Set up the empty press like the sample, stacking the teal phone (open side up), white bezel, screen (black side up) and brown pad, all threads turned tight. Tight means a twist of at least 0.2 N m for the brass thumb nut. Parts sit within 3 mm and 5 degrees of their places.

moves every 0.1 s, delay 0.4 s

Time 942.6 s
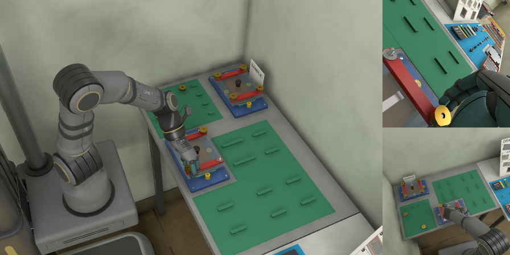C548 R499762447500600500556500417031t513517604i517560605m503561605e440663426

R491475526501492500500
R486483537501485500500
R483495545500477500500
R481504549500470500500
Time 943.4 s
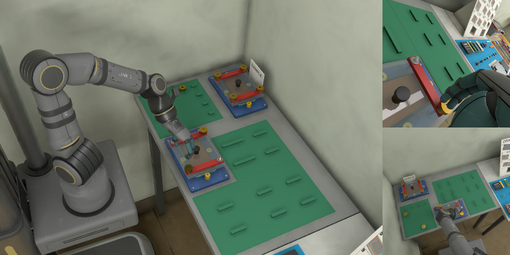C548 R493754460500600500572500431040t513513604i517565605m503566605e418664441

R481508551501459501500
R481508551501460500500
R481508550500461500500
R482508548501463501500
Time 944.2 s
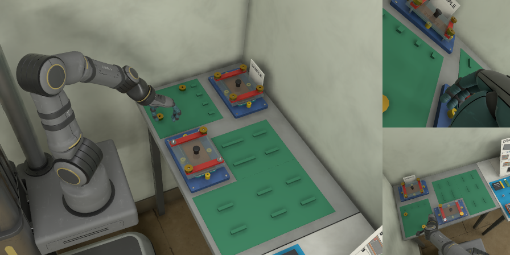C548 R478759497501600499598500519040t513513604i517565605m503566605e417664439

hold
R501500501
hold
hold
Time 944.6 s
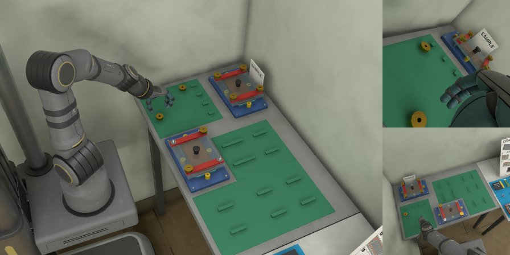C548 R474761509500600500584500554040t513513604i517565605m503566605e422663441

R501506499
R501514499
R501522499
R501526500
R501524499500499501500
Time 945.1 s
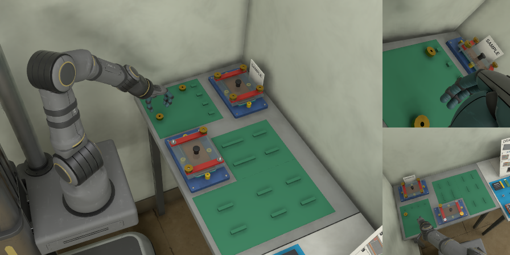C548 R473761510500600500583500557040t513513604i517565605m503566605e422663441

R501518499
R501510499
R500504500500500500500
hold
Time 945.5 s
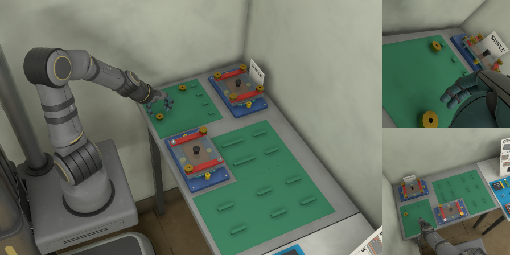C548 R473768510500600500583500556040t513513604i517565605m503566605e418666449

hold
hold
Rt500503500i500498500m500498500
Rt500505500i500496500m500496500
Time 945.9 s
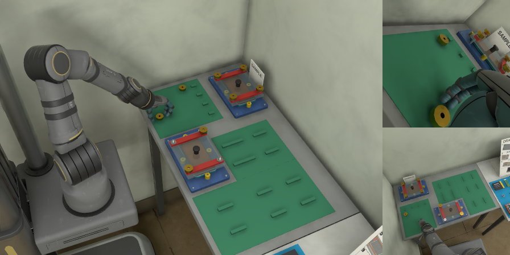C548 R473773510500600500582500557040t513513604i517565605m503566605e416669454

Ri500495500
Rt500505500m500496500
Ri500496500m500496500
Rt500504500i500496500m500496500
Rt499504500m500496500
Ri500496500m500496500
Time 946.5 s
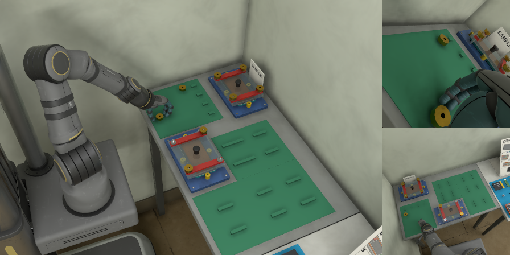C548 R473773510500600500582500557034t513516604i517562605m503563605e416669454

Rt500504500m500496500
Rt500504500i500496500m500496500
Rt500499500i500501500m500496500
Rt500503499i500499500m501500500
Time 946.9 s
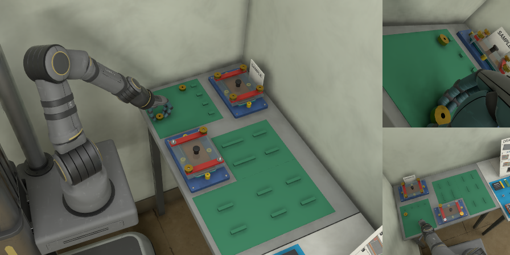C548 R473773510500600500582500557025t513520604i517558605m503558605e416669454

Rt501507498i500497499m500500499
Rt501511497i500495499m500499499
R501498499t500507498i500496499
R501490499t500506499m500497499
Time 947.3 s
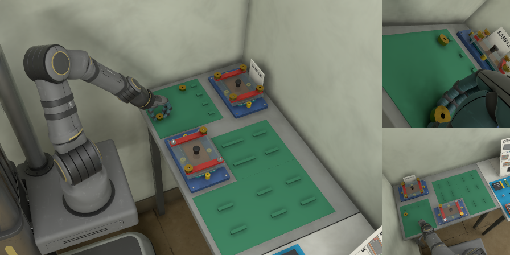C548 R473773510500600500582500557021t513522605i517556605m503555605e416669454

R501480499
R502468498i500495499
R504459497t500507498e532482451
R507463491499501501500m500497499
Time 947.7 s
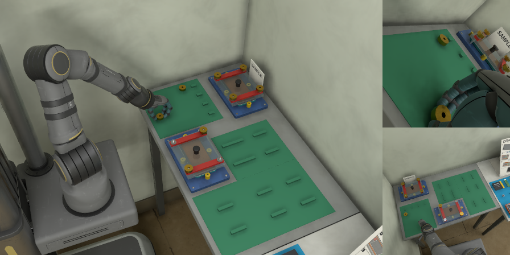C548 R473773510500600500582500557019t513524604i518555605m503556605e416669454

R514474484500502500500t501509498i500495499m500496499
R520485480500502500500i500494498
R523487478501502499500t501510498
R528491472500502500500i499494498
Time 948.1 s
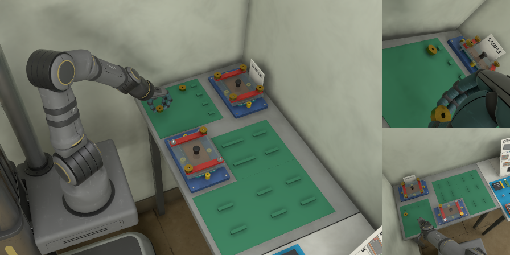C548 R474761509500600500582500557019t513524604i518555605m503556605e422664443

R535496463500503500500
R541501456500504500500
R543503453500505500500
R543503453500505500500
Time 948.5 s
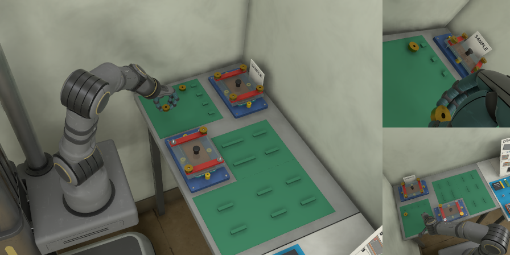C548 R480755502500600500584500555018t513524604i518554605m503555605e444664423

R543503454500505500500
R543503454500505499500
R543503454499505499500
R542503455499504499500
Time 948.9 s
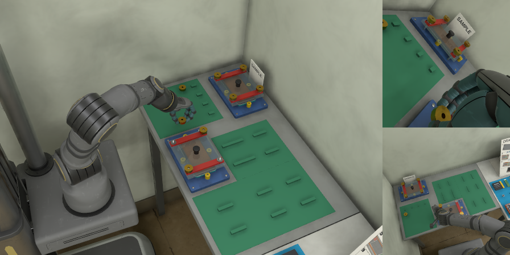C548 R495755487499600500586500551018t513524604i517554605m503555605e449668409

R540503457499504500500
R533502464500504500500
R525502473500504500500
R515501484e502507492
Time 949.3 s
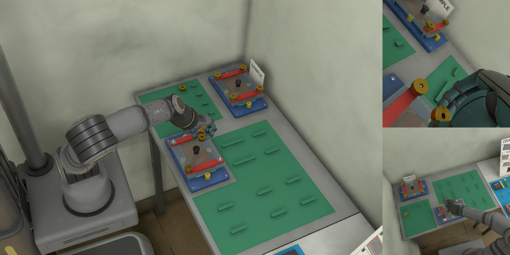C548 R510756470500600500589500545018t513524604i517554605m503555605e450672399

hold
hold
hold
hold
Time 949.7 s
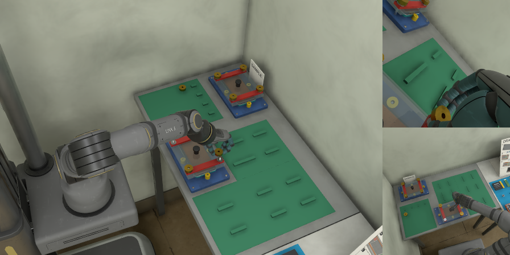C548 R521757458500600500591500541018t513524604i517554605m503555605e451676393

hold
hold
R500499501
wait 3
R501500500
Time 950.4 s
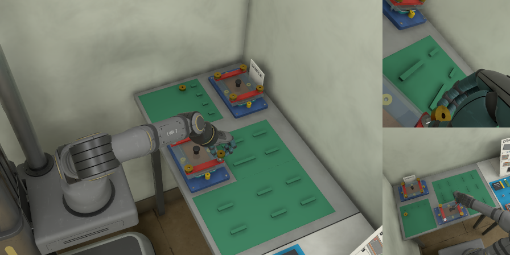C548 R522757457500600500591500541018t513524604i517554605m503555605e451677391

R500501501
R500502501
R499503501
R500505500
R500506500t500510497m501496499
R501506500
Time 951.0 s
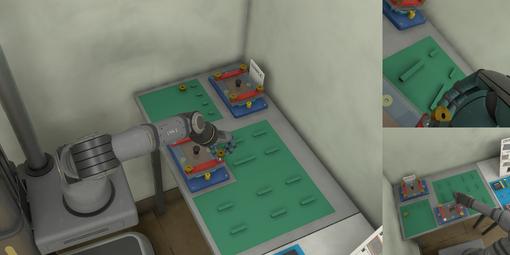C548 R522757458500600500591500541018t513524604i517554605m503555605e452677392

R501506500
R500506500
R500505500
hold
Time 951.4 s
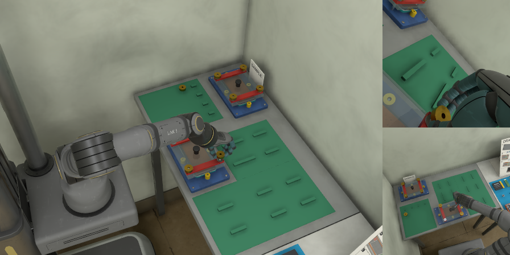C548 R522759458500600500591500541018t513524604i517554605m503555605e452677392

hold
R497499508t500509498i500496499
R493499514t500504499i500498499m500498499
R485499513t501500500i500501500m500501500
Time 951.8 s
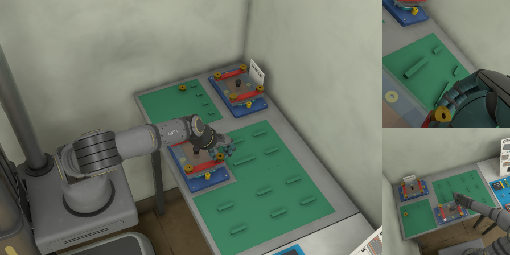C548 R522761458500600500591500541018t512524604i517554605m504555605e453677393

R480500504t501498500
R489500489t500495501i500504501m500502500
R503500478t500495500i500504500m500500499
R512500470t500495500i500505500m500500499
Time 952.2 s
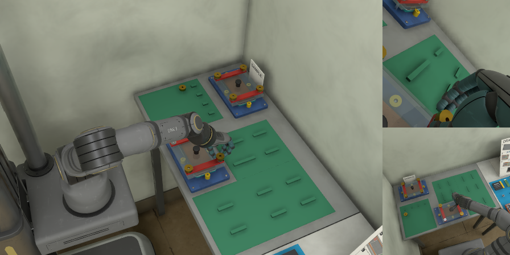C548 R521761460500600500591500541015t512526604i517552604m504556605e453676395

R516501466t500496500i500503500
R525501480m498491497e511512489
R533501500i498489499m498493498e527513500
R523500519i499492499m499499500
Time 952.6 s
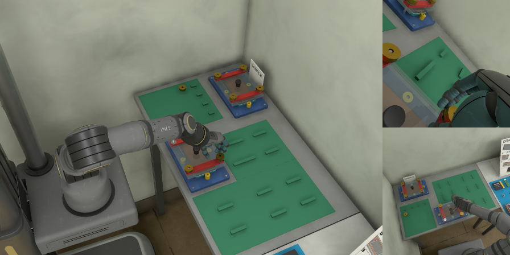C548 R518760459500600500591500542028t512521604i517556605m506567607e449675394

R505500525i500499500
R492499528t501499500i500502501
R487499529m500501500
R475499518t512505501i500502500
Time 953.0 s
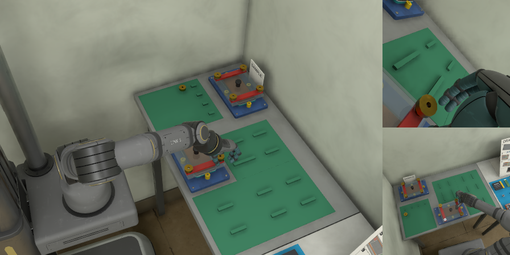C548 R527761453500600500591500541028t512518604i518559605m504560604e453679390

R467499499t513512500e474487498
R477501480t505506500
R496500473t500502500
R510501470t498500500
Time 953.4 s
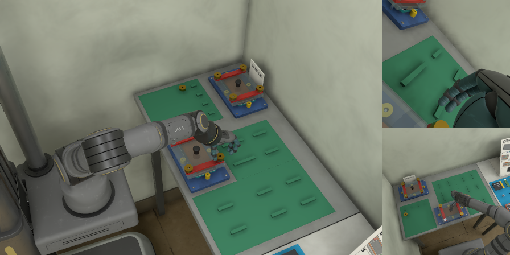C548 R524761462500600500591500541038t507509604i517560606m503561605e457678396

R514501469t498499500m499492499
R523501482m499490499
R532501502i499490499
R524501519m500499500e527506511
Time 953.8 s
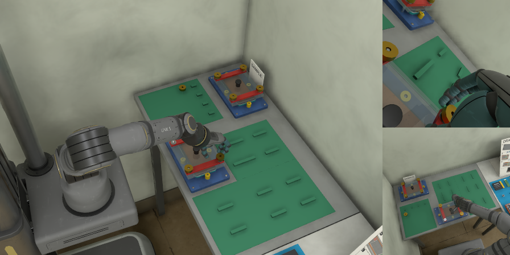C548 R518761458500600500591499542034t515518604i517561605m505569606e450675394

R506500526i500499500m500501500e517499515
R492499528e508494516
R486499529
R476499517t511507500
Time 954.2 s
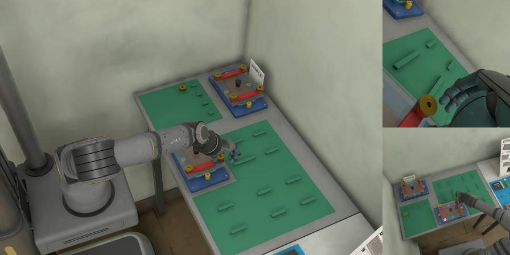C548 R527761454500600500591500541030t513518604i518561605m504560605e452678390

R468500498t510512500i500501500
R477501480t503505500
R495501474t500501500
R509501471t498499500
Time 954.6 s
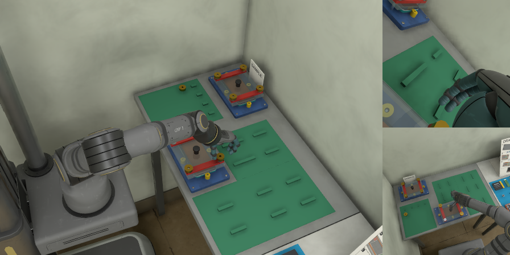C548 R524761462500600500591500541037t509511605i518560605m504561605e457678395

R514501468
R524501482m498489498e511513488
R533501501i498490500m499494499e528514500
R524500519m500499500
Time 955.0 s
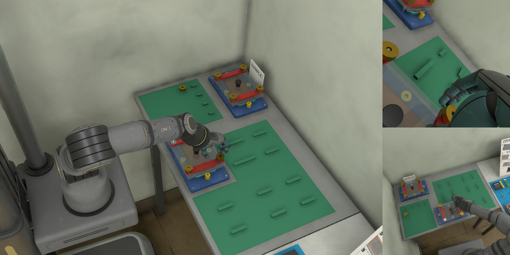C548 R518761458500600500591499542034t514518604i518561605m505569607e450674395

R505500526i500498500
R491499528i500501500m500502500
R486499529
R476499517t511506501m500501500e491489510
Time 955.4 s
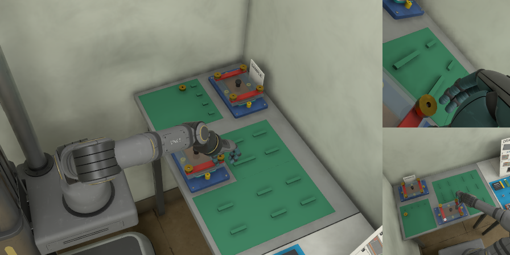C548 R527761453500600500591500541030t513518604i518561605m503559605e453679390

R468500499t511512500e475488499
R477501481t504506500
R495501474t500501500
R509501470t498499500
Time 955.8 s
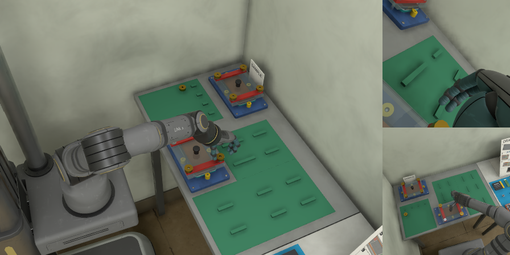C548 R524761462500600500591500541038t508510604i517561605m503561605e457677396

R514501469m499492499
R524501482m499489498
R533500501i499490499
R524500519m500499500e527506511
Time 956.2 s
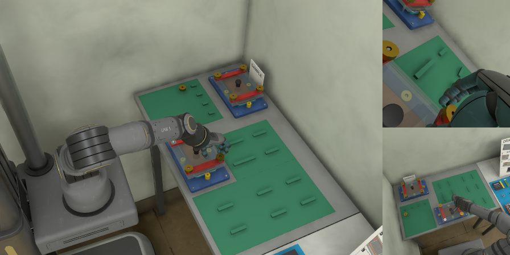C548 R518761458500600500591499542034t514518605i517562605m505570606e450675394

R505500526i500498500m500502501e516499514
R492499528
R486499529t505502500i500501500m500501500
R476499517t511507501
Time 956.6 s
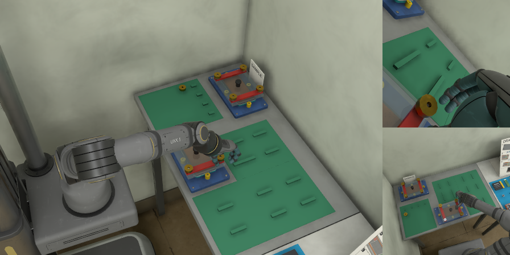C548 R527761453500600500591500541030t513518604i518561605m504559605e452678391

R468500498t511512500e475487500
R477501480t504506500
R496501474t500501500
R509501471t498499500
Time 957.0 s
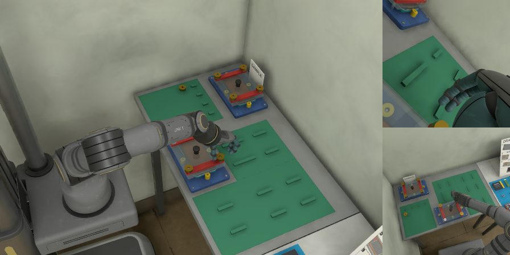C548 R524761462500600500591500541038t509510605i518561605m504561605e457677396

R512501469m499492499
R512501483m499490498
R513501502i498490500m499494499
R509500516i499490499m499499500
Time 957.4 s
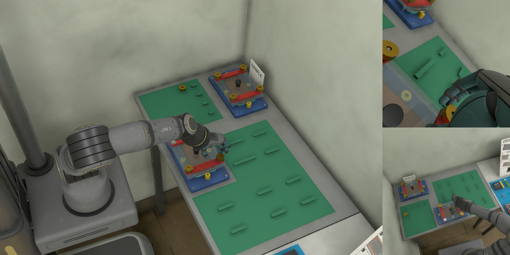C548 R518761458500600500591499542034t515519605i518561605m505569606e450675394

R503500517i499493499m500501500
R499500511i500499500m500502500
Ri500502500
hold
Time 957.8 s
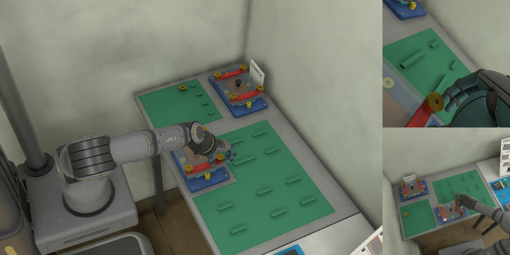C548 R522761454500600500591500541030t513518605i518562606m503559605e450677391

Ri500502500
hold
R500499501
R497499508
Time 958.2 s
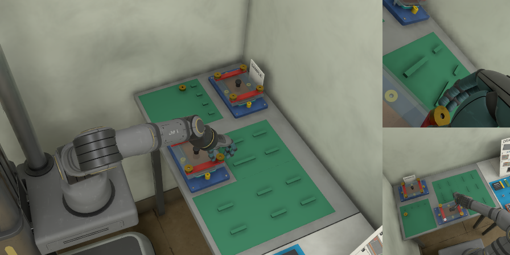C548 R522761457500600500591500541030t513518605i517560605m503561605e453676394

R492499514e502497507
R484500512
R480501502
R490500489
R503500479
